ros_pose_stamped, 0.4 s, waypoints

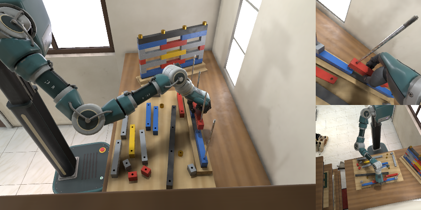R 670 -233 127, 0 -1 -100, 99 -14 1, 17, tips 15 30 124, 23 62 125, 6 63 125, -10 42 56, -22 42 51. Base. Camera 417 -797 743, 11 71 -70, 99 -17 -2
pose: {position: {x: 0.6703, y: -0.2328, z: 0.1267}, orientation: {x: 0.754, y: 0.657, z: -0.001, w: 0.005}}
gripper: {position: 0.0171}
thumb: {thumb_x: 0.0149, thumb_y: 0.0304, thumb_z: 0.1239}
index: {index_x: 0.0232, index_y: 0.0625, index_z: 0.1254}
middle: {middle_x: 0.0060, middle_y: 0.0625, middle_z: 0.1248}
ring: {ring_x: -0.0098, ring_y: 0.0423, ring_z: 0.0560}
little: {little_x: -0.0219, little_y: 0.0419, little_z: 0.0506}
base: {forward: 0.0000, left: 0.0000, turn_left: 0.000}

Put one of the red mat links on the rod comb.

pose: {position: {x: 0.6703, y: -0.2328, z: 0.0907}, orientation: {x: 0.754, y: 0.657, z: 0.000, w: 0.006}}
gripper: {position: 0.0027}
thumb: {thumb_x: 0.0149, thumb_y: 0.0384, thumb_z: 0.1219}
index: {index_x: 0.0232, index_y: 0.0580, index_z: 0.1239}
middle: {middle_x: 0.0060, middle_y: 0.0590, middle_z: 0.1233}
ring: {ring_x: -0.0099, ring_y: 0.0424, ring_z: 0.0559}
little: {little_x: -0.0214, little_y: 0.0415, little_z: 0.0507}
base: {forward: -0.0006, left: -0.0003, turn_left: 0.000}
